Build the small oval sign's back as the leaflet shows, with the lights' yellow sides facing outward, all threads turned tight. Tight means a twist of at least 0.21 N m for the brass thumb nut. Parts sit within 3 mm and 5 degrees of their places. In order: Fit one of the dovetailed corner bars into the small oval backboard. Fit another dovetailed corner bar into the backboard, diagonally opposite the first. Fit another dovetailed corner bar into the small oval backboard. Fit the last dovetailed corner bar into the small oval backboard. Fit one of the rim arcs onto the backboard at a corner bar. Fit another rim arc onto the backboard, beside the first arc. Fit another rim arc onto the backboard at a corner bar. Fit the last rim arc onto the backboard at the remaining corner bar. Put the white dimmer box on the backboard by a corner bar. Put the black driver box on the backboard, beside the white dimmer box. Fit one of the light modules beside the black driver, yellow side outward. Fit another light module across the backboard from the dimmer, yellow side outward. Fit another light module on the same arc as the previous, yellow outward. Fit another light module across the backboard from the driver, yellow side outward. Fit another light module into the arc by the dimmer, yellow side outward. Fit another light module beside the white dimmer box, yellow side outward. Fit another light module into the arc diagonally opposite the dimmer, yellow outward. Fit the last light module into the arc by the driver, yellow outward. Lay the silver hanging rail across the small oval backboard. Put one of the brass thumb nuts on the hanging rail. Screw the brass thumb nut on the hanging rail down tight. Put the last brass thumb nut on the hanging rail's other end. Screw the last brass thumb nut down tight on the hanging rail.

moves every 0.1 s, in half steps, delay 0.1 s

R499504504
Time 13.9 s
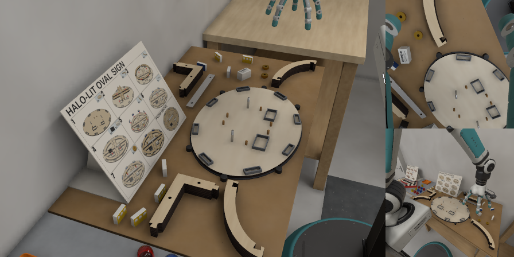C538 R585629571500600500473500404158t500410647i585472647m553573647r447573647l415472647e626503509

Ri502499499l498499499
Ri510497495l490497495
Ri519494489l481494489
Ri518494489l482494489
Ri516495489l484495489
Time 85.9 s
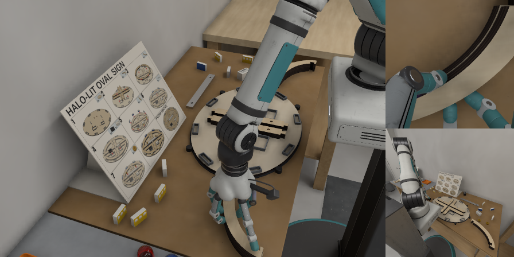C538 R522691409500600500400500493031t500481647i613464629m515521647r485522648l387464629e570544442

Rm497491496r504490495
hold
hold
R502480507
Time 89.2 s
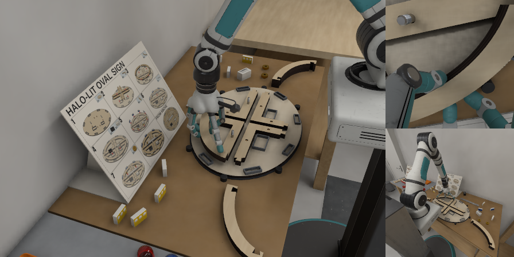C538 R509689490498600500400498495030t500481646i613464629m515520647r486520647l387464629e564540484

R502508501
R502508501
R502508501
R503508503
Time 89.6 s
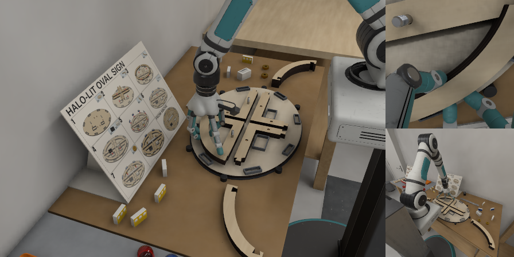C538 R508691490498600500400498495030t500481646i613464629m515520647r486520646l387464629e562541484

R503508503
R503508500
R503506500
R502502501
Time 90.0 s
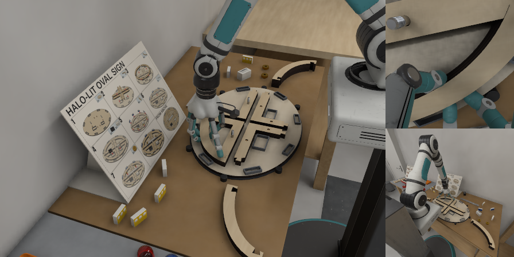C538 R508693490498600500400498495030t500481646i613464629m515520646r486520646l387464629e561542484

R502502501
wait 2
Rt500501500m500500501r500499500
R502502501500498500500t500501500m500500501r500500501
Rt500499500m500501500r500501500
R503500503499500502500m501500499r499500499
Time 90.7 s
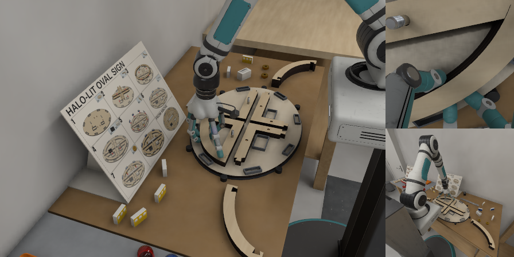C538 R508693490499600500400499494032t500479647i613464629m515521647r486521647l387464629e561543484

R503496503t500499499m501501499r499501499
R503490503
R504470501500502500500t500495500m503504500r497504500
R509450508500504500500t500490500m505506500r495506500
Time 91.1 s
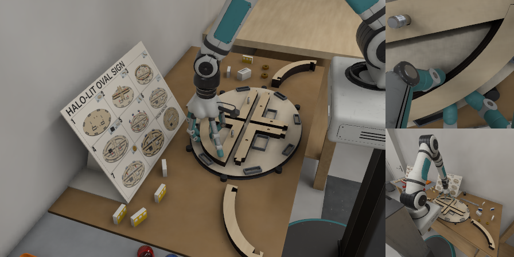C538 R508691490498600499400498495036t500477646i613464629m516522646r484523646l387464629e563541484

R531448535500506500500m504505500
R553456564500510500500r498502500
R567472585498516499500m500500501
R573486593500518497500m499499500
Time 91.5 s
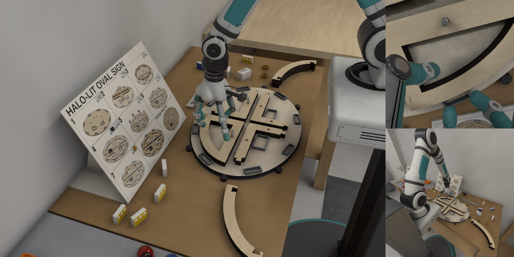C538 R518682502498600499400498503050t500468646i613464629m520527647r481527646l387464629e573534489

R576496595501520498500
R579498595501522498500
R579498595501524498500
R579500595501524498500
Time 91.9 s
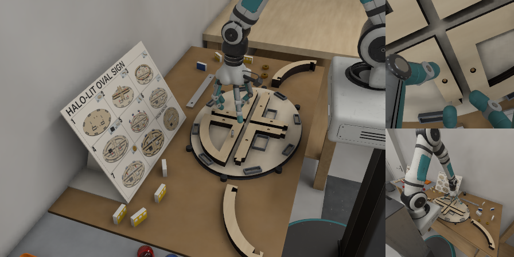C538 R534681522498600499402499519049t500468646i613464629m519526647r481527646l387464629e582531498

R578500597501526498500
R578498597501526498500
R578498597501526498500
R579500595501526498500
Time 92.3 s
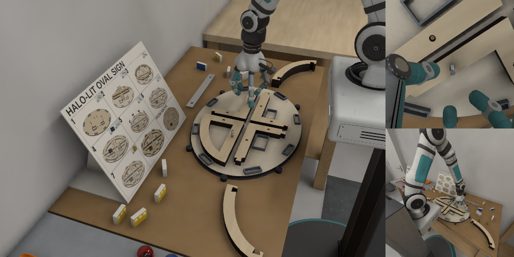C538 R551681542498600499407499537049t500468646i613464629m519526647r481527646l387464629e589531507

R579500595501528498500
R578500597501528498500
R576500595503524497500
R576500595503524497500
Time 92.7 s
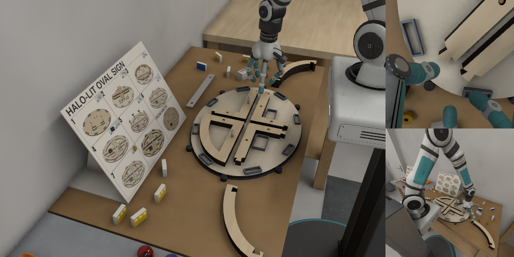C538 R567681563499600499416499554049t500468646i613464629m519526647r481527646l387464629e596532517

R578498597501524498500
R576500595501522498500
R573500590501518498500
R567502582501516498500
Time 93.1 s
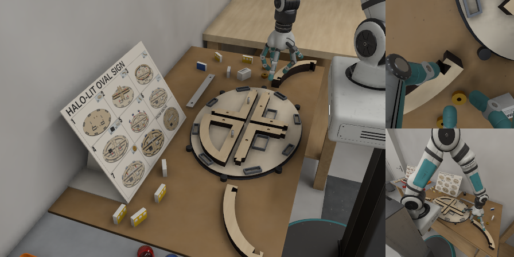C538 R583681583499600499426500567049t500468646i613464629m519526647r481527646l387464629e604536526

R556504570501512498500
R547508556501508498500
R534514540501506498500
R523518525501504498500
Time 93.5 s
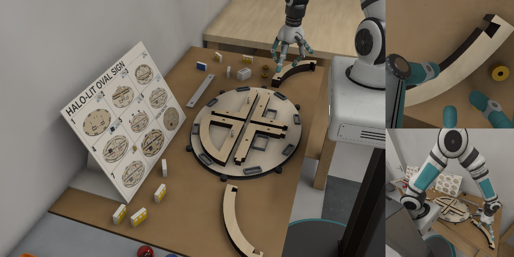C538 R594683596499600499431500572049t500468646i613464629m519526647r481527646l387464629e608541534

R511510512
R503502503
hold
hold
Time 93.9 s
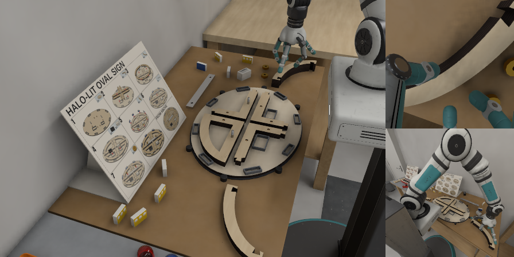C538 R595685597500600499431500573049t500468646i613464629m519526647r481527646l387464629e608543536

hold
hold
R498498496
hold
hold
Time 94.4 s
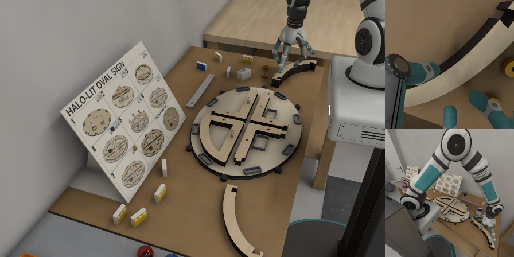C538 R595685597500600499431500573049t500468646i613464629m519526647r481527646l387464629e608542535

R500498497
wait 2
R501506498
R503514500501502498500
R503520500
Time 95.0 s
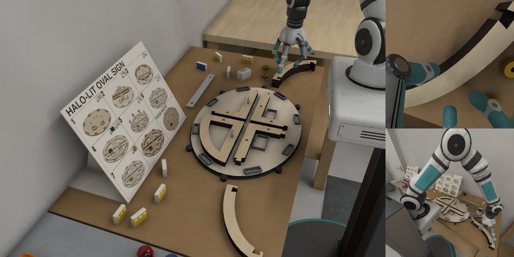C538 R595686597500600500431500573049t500468646i613464629m519526647r481527646l387464629e608543536

R501522498
R500518497
R500510497
R500504497
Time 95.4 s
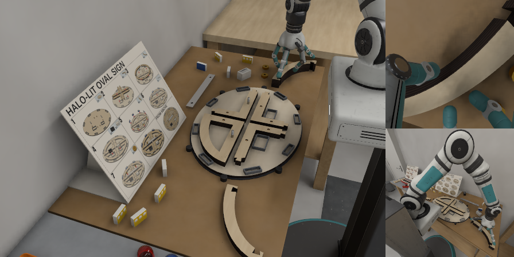C538 R595690597500600500432500573049t500468646i613464629m519526647r481527646l387464629e607545538

hold
hold
hold
Rt500513500m495494500r505493500
hold
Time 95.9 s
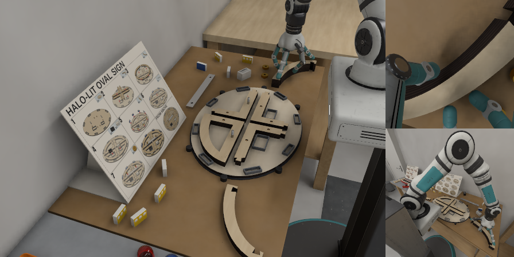C538 R595691597500600500432500573045t500470647i613464629m518525647r482526646l387464629e607546539

Rt500511500
Rt500505500r502497500
R501498498t500506499m499498500r501498500
Rt500508498m499496499r502496500
Rt500509497m499495499r503495499
Rt500510496m498493498r503493499
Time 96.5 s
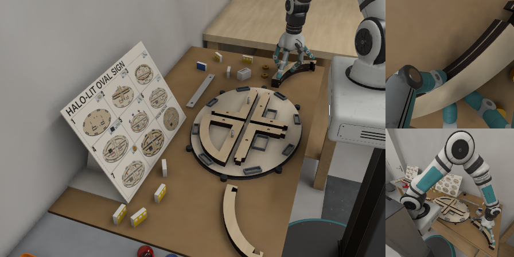C538 R595691597500600500432500573031t500481648i613464629m515521648r486521648l387464629e607545539

Rt500510495m498491497r503492497
Rt500510493m497490496r503491496
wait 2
R497482495
R491464489
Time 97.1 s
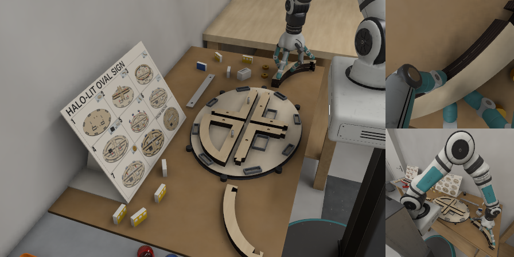C538 R595691597500600500432500573030t500481647i613464629m515520647r486520647l387464629e607545538

R468456472
R444460454
R425474437500498500500
R414486428
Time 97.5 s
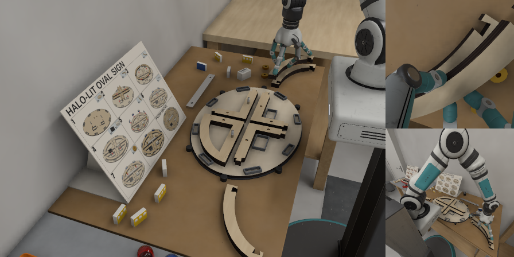C538 R586682590500600500432500573030t500481647i613464629m515520647r486520647l387464629e603538529

R408494426
R407496424
R407498424
R410498424499498502500
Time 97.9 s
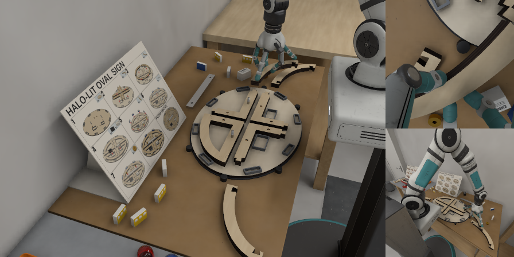C538 R566681574501600501431500573030t500481646i613464629m515520647r486520647l387464629e594536521

R408498426
R408500426
R416500429
R423502436
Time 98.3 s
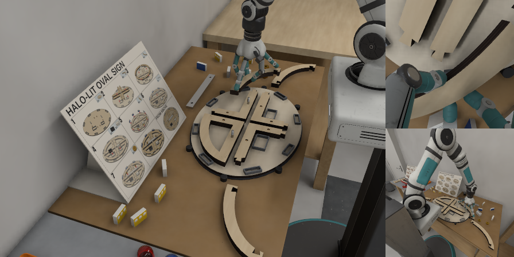C538 R546682559501600500431500572030t500481646i613464629m515520647r486520647l387464629e585536514

R434504445
R446508456
R462512470
R477516480
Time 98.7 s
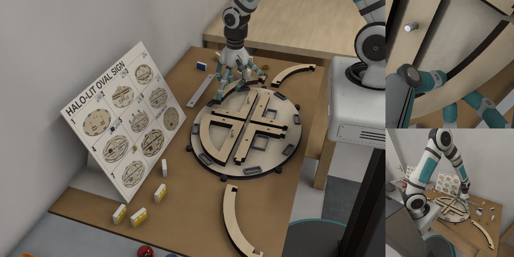C538 R533683548501600500431500572030t500481646i613464629m515520647r486520647l387464629e578538510

R489512491
R497502497
hold
hold
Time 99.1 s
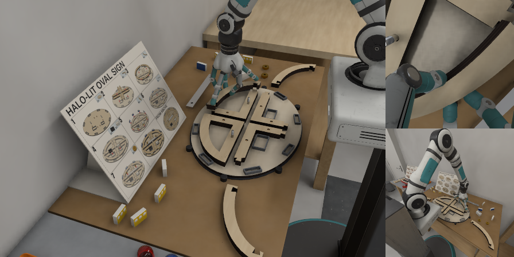C538 R530685546501600500431500572030t500481646i613464629m515520647r486520647l387464629e576539511

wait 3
R502498501
hold
hold
R503498500
hold
R503500500
R502502501502500501500
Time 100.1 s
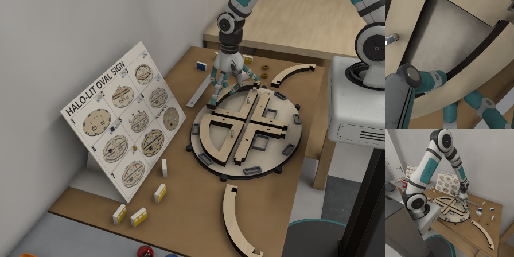C538 R530685546500600500431500572030t500481646i613464629m515520647r486520647l387464629e576539511

R502504501
R502506501503498500500
R502508501
R501510498
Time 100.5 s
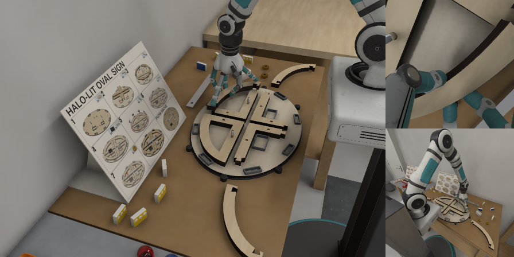C538 R530687546500600502430499572030t500481646i613464629m515520647r486520647l387464629e575540511

R501510498
R503508500
R503508500
R503508500
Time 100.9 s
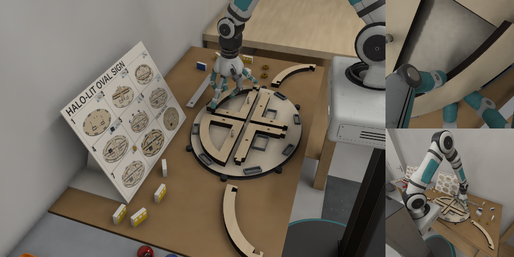C538 R530689546500600502430499572030t500481646i613464629m515520647r486520647l387464629e574541512

R503510500
R503510500t500502500m500499499r500499498
R500508500t500503501
R500508500t500504501m499499499r500498498
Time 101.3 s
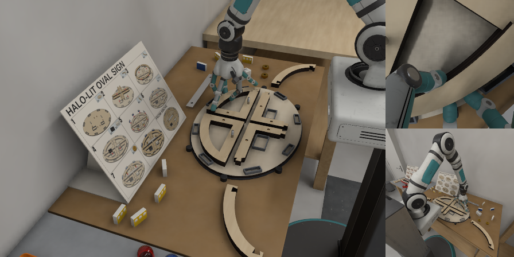C538 R530692546500600502430499572031t500480648i613464629m515521647r485521646l387464629e573542513

R503506500t500507498m499497498r500497498
Rt500508496m498496498r501496498
R503502500t500509494m498495499r501495500
hold
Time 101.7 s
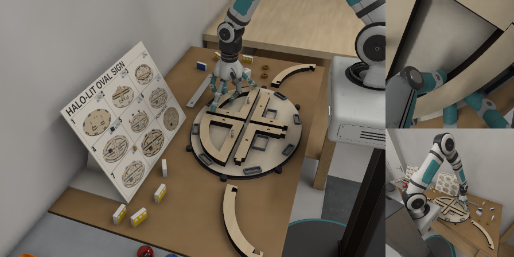C538 R530693546500600502430499572031t500481647i613464629m514521647r485521646l387464629e572543513

hold
Rt500501500m500499500r500499500
Rt500500501m500500499r500500499
Rr500501499
Rt500500499m501501500r499501499
R503496500t500499499m501501500
R501492498m502501500r498501500
R501476498t500495500m504504500r497504500
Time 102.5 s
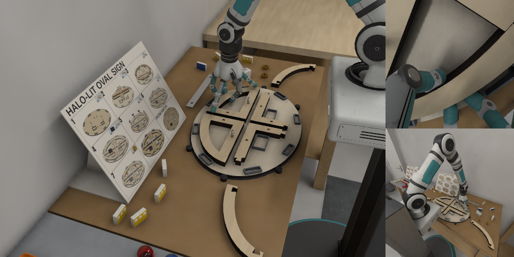C538 R530693546500600502430499572034t500479648i613464629m515523647r485522646l387464629e573543513

R500462500t500490500m505506500r495507500
R502452501t500489499m505506500r495506500
R503452500t500493499m503503500
R503458500r499501500
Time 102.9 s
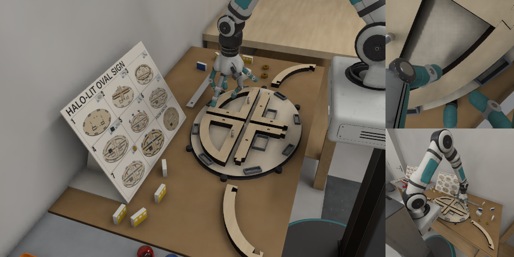C538 R530685546500600502430499572051t500469647i613464629m520528647r480528646l387464629e578537510

R501468498m499499500r500499500
R500482500m499498500r501498500
hold
Rr502498500
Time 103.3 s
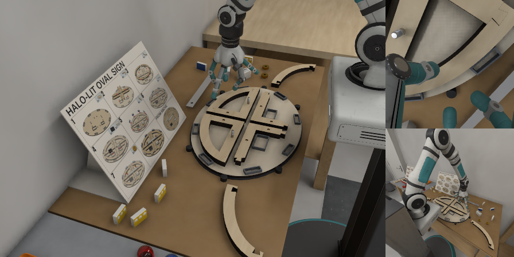C538 R530679546500600502430499572051t500467647i613464629m520527647r480528646l387464629e580536508

Rm499499500
Rr501499500
R503498500 B495495500
B486485500
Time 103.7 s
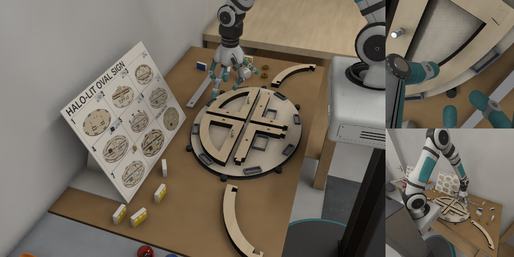C538 R530679546500600502430499572049t500467647i613464629m519526647r481526646l387464629e580535508

B476475500
B469468500
B465464500
B465464500
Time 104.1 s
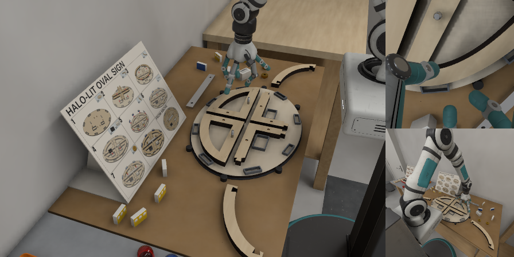C538 R547679556500600502430499572048t500467647i613464629m519526647r481526646l387464629e596535517

B468467500
B474473500
B480482498
B488492497
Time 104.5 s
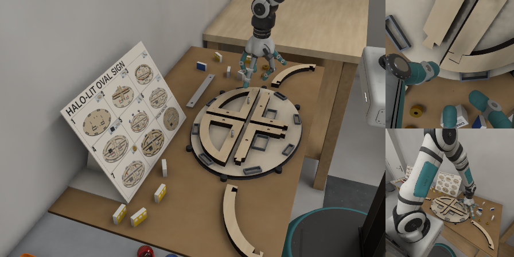C538 R560678562500600502430498571048t500467647i613464629m519526647r481526646l387464629e609536526

hold
hold
hold
hold
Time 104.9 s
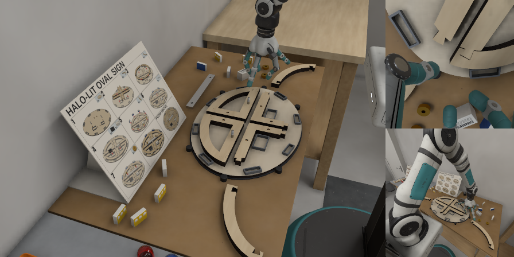C538 R562679564500600502430499572048t500467647i613464629m519526647r481526646l387464629e610537528

hold
hold
hold
hold
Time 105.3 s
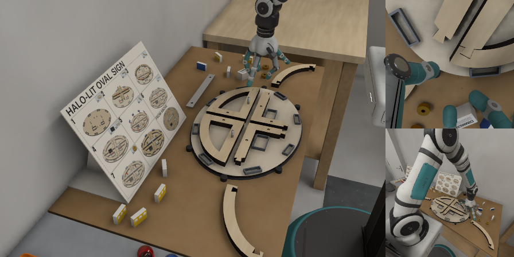C538 R561679564500600502430499572048t500467647i613464629m519526647r481526646l387464629e610537528

hold
R516490519
R534478537500502500500
R557480563
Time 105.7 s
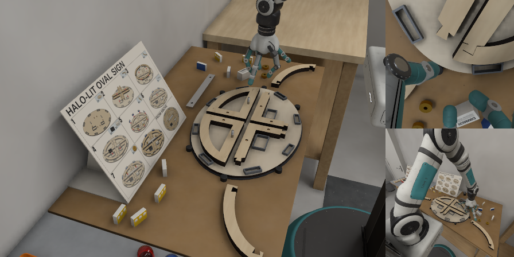C538 R565676567500600502431498572048t500467647i613464629m519526647r481526646l387464629e613535529

R574490580498504499500
R584498592498506499500
R589506593498506499500
R586518587498504499500
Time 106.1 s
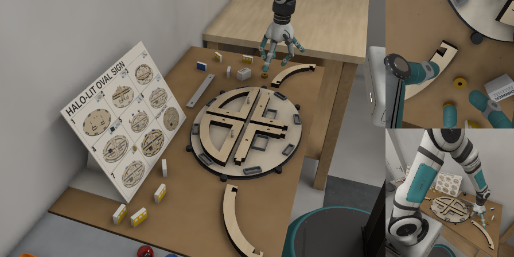C538 R583674585500600500433499574048t500467647i613464629m519526647r481526646l387464629e621535536

R577532582498504499500
R557550563
R536562541500504497500
R517560523
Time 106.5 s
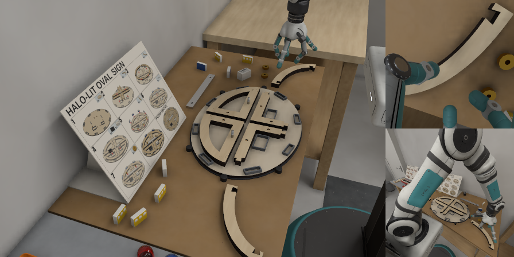C538 R596683598500600499435501576048t500467647i613464629m519526647r481526646l387464629e624542548

R505548512
R502530504
hold
hold
